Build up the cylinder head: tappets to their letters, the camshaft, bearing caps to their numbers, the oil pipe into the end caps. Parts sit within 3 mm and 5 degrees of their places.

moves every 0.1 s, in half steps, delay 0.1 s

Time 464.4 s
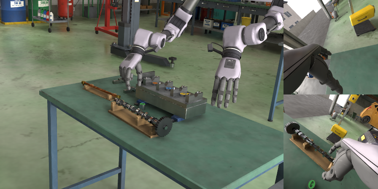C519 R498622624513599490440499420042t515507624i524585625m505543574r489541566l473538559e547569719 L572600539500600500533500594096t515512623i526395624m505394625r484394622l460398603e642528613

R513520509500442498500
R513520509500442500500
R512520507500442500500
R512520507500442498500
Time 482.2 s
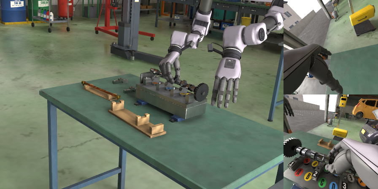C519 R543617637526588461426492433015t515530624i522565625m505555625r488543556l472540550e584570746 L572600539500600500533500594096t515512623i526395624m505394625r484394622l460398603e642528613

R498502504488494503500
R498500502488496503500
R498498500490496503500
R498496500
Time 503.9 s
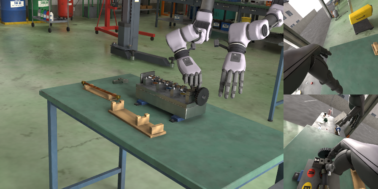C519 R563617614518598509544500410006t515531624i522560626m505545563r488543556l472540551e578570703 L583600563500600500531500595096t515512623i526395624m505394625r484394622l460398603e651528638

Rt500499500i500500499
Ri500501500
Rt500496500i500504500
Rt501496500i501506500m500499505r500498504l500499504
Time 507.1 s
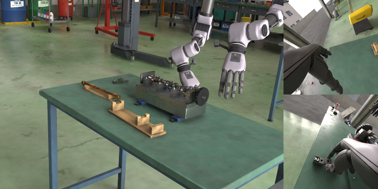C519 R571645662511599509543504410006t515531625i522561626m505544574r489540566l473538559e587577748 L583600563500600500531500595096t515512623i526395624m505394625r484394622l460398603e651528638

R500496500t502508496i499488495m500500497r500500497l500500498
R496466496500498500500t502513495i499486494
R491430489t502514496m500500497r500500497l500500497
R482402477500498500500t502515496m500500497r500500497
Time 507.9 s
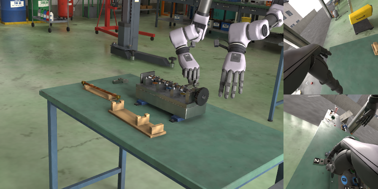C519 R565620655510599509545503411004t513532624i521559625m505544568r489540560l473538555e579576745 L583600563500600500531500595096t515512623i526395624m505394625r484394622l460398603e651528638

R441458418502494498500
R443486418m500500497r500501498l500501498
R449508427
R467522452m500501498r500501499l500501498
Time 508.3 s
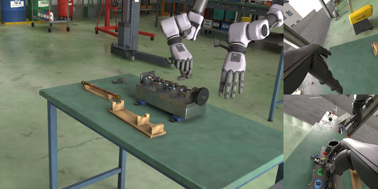C519 R553609638511599510549504413004t514532624i521559625m505544565r488541557l473539553e567573726 L583600563500600500531500595096t515512623i526395624m505394625r484394622l460398603e651528638

R482528475
R491520491498500502500
hold
hold
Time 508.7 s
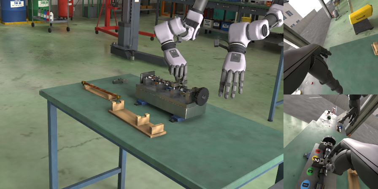C519 R548613631510599510549504413005t514532624i521559625m505545563r488542556l472540551e565572718 L583600563500600500531500595096t515512623i526395624m505394625r484394622l460398603e651528638

hold
hold
R502502500500504500500
R502502500502506500500
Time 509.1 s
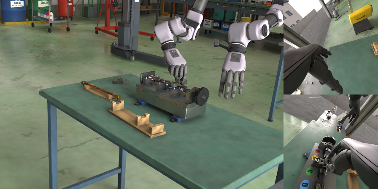C519 R548613631510599510548504413005t514532624i521559625m505545563r488542556l472540551e565572718 L583600563500600500531500595096t515512623i526395624m505394625r484394622l460398603e651528638

R502506500
R500510498
R500512500
R500510500
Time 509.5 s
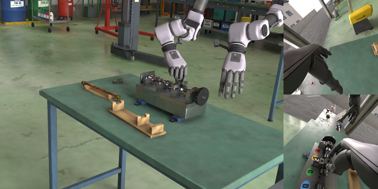C519 R548615631510599510546504411005t514532624i521559625m505545563r488542556l472540551e566572718 L583600563500600500531500595096t515512623i526395624m505394625r484394622l460398603e651528638

R500512502
hold
hold
Rt503512497i499489496r500501500
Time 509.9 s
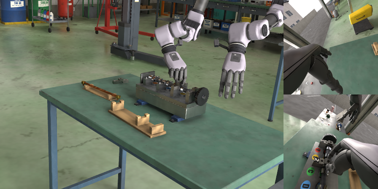C519 R548617631510599510546504411005t514532624i521559625m505545563r488542556l472540551e566572718 L583600563500600500531500595096t515512623i526395624m505394625r484394622l460398603e651528638

Rt502505499i500495499
R498498500t500499500i500501500r500499500
Rr500499500
R500498500t500499500
Rt500499500i500500499
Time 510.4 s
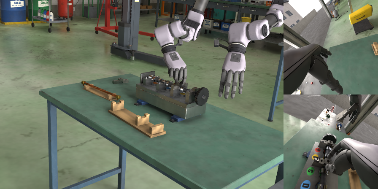C519 R548617631510599510546504411007t514531624i522561626m505545563r488542556l472540551e566572718 L583600563500600500531500595096t515512623i526395624m505394625r484394622l460398603e651528638

Rt500498500i500502500
Rt500495500i500504500
hold
R500496502500502500500t500496500i500501500
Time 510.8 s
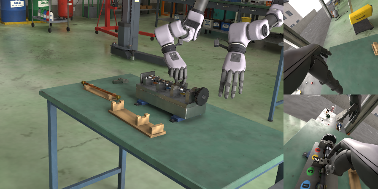C519 R548616631510599510546504411010t514529624i522563625m505545563r488542556l472540551e566572718 L583600563500600500531500595096t515512623i526395624m505394625r484394622l460398603e651528638

R501474516500508500500t500494500i500505500m500499503r500499503l500499502
R502456534500518500500t501494500i501508500m500499506r500499505l500499504
R502472562500534500500t501492500i501511500m500500506r500499505l500499505
R504496590500548500500t501491500i501511500m500500506r500499506l500499505
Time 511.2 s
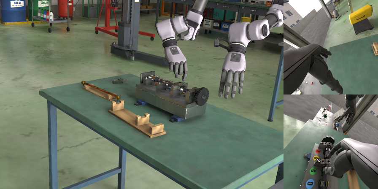C519 R548610636511599509537504407020t515521624i523570625m505544567r488541560l473539554e565573723 L583600563500600500531500595096t515512623i526395624m505394625r484394622l460398603e651528638

R507520602500554498500t500492500i501509500m500500505r500499505l500499504
R507530606500556498500m500499504l500499503
R505534604500556500500
R505536604500556500500
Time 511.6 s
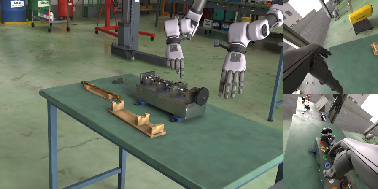C519 R550614658514599504497504400034t515513624i524580625m505543573r489540565l473537559e568573752 L583600563500600500531500595096t515512623i526395624m505394625r484394622l460398603e651528638

R507538602498554500500m500500501
R506540600500554502500
R506544594500554502500
R505552584500554500500
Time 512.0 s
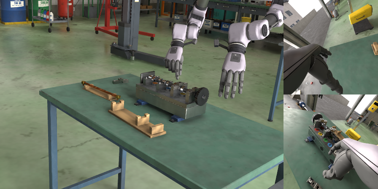C519 R551622679514599497457503410035t515512624i524580625m505543574r489540566l473537559e581566777 L583600563500600500531500595096t515512623i526395624m505394625r484394622l460398603e651528638

R504558566500548500500
R503560546500538502500
R502552528500526502500
R501540516500516500500
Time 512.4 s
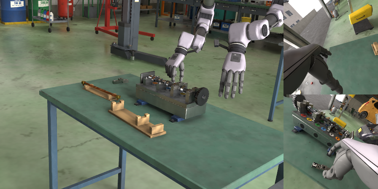C519 R552635692512599493430503428035t515512624i524580625m505543574r489540566l473537559e595562784 L583600563500600500531500595096t515512623i526395624m505394625r484394622l460398603e651528638

R501522508500508500500
hold
hold
hold
R500516498t500504500i499497500
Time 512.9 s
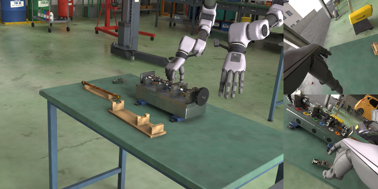C519 R552639694511599492426503432035t515512624i524580625m505543574r489540566l473537559e598563784 L583600563500600500531500595096t515512623i526395624m505394625r484394622l460398603e651528638

R500534498502502500500t500507500i499493500
R500532500t500510500i499490500
R498522500500500500500t500511500i499489500
R498514502t500510500i499490500
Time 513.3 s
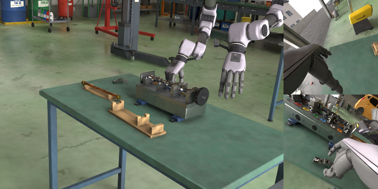C519 R553644694511599493426503433025t515519624i523574625m505543574r489540566l473537559e598564781 L583600563500600500531500595096t515512623i526395624m505394625r484394622l460398603e651528638

Rt500509500i499490500
Rt500510500i499490500
Rt500508500i499496500
Rt500499500i500499500
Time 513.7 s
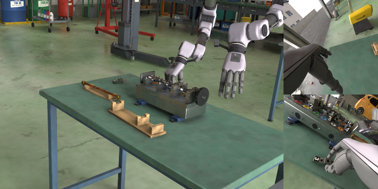C519 R552645694511599492426503433006t515531624i522561626m505543574r489540566l473537559e598564781 L583600563500600500531500595096t515512623i526395624m505394625r484394622l460398603e651528638

R500502500t501503498i499494498m500500499
R500496500500498500500t502508497i499488496m500500497r500500497l500500498
R500472498500490500500t502513496i499486495
R498446494500480500500t502513496m500500497r500500497l500500497
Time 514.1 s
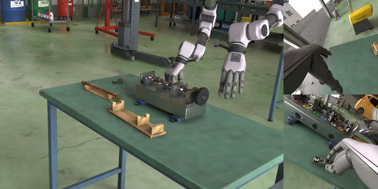C519 R552645694511599492426503432005t515531624i522559625m505543573r489540565l473537559e598564781 L583600563500600500531500595096t515512623i526395624m505394625r484394622l460398603e651528638

R488434477500466500500t502514496i499487495m500500497r500500497
R479434453500452500500m500500497l500500498
R474436436500444500500m500500497r500500497l500500498
R471434430500442500500m500500497r500501497l500500498
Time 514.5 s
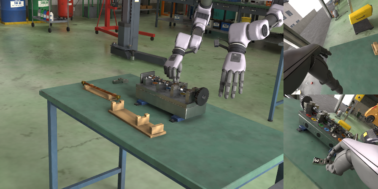C519 R550633689513599495445503416004t514532624i521559625m505543569r489540561l473537556e587562784 L583600563500600500531500595096t515512623i526395624m505394625r484394622l460398603e651528638

R471434428500444498500
R471434426500444498500m500500497r500501498l500501498
R469436426500444500500
R469442424500442500500
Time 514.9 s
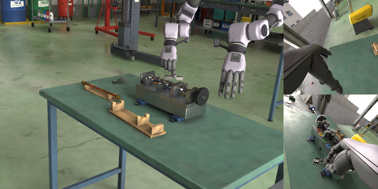C519 R544619674514599501485503401004t513532624i521559625m505543566r488541558l473538553e561561775 L583600563500600500531500595096t515512623i526395624m505394625r484394622l460398603e651528638

R469460426500446498500t504513496m500501498r500501499l500501499
R469476424500446498500
R471494430500452500500
R476508437500460500500r500501499l500501499
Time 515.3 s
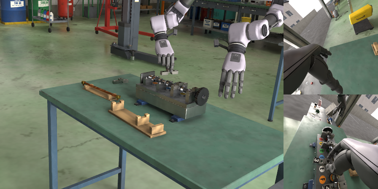C519 R537610658512599507527504404004t514532624i521559625m505544563r488542556l473539552e546561755 L583600563500600500531500595096t515512623i526395624m505394625r484394622l460398603e651528638

R485520457500472500500
R492524476500484500500
R497516490
hold
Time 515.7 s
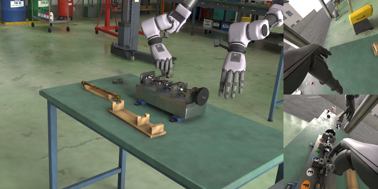C519 R533613648511599510548503412004t514532624i521559625m505544563r488543555l472540551e548565737 L583600563500600500531500595096t515512623i526395624m505394625r484394622l460398603e651528638

R498500500
hold
hold
hold
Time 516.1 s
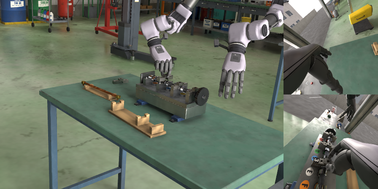C519 R533614648510599510548503412004t514532624i521559625m505544563r488543555l472540551e548566736 L583600563500600500531500595096t515512623i526395624m505394625r484394622l460398603e651528638

hold
R500502500500504498500
R498506500
R498508500500502498500
R500510500
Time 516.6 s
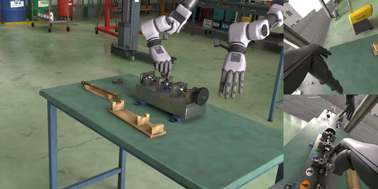C519 R533614648512599509547503412004t514532624i521559625m505544563r488543555l472540551e548566736 L583600563500600500531500595096t515512623i526395624m505394625r484394622l460398603e651528638

R502512500
R502512502
R500498500
R498490500
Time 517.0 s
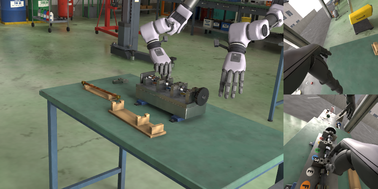C519 R533617648512599509546502411004t514532624i521559625m505544563r488543555l472540551e549566736 L583600563500600500531500595096t515512623i526395624m505394625r484394622l460398603e651528638

hold
hold
R500500500
hold
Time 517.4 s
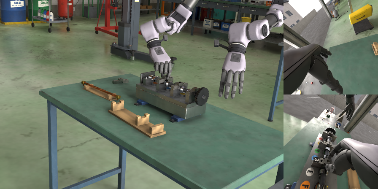C519 R533615648512599509546502411005t514532624i521559625m505544563r488543555l472540551e548566736 L583600563500600500531500595096t515512623i526395624m505394625r484394622l460398603e651528638

R500498500
R500496500
R500496500
R498496500502500498500
